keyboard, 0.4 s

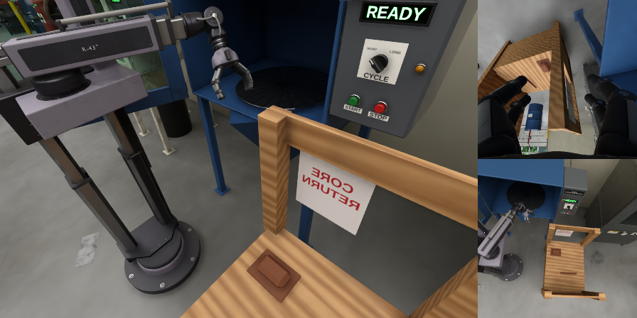R -52 381 823, 23 87 -45, 89 0 45, 95, tips 18 -55 146, 18 55 147, -18 55 147, -18 -55 147. Camera 1448, -6 65 76, 100 10 0

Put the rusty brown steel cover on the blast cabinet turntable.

> a17 f1 s93 e8
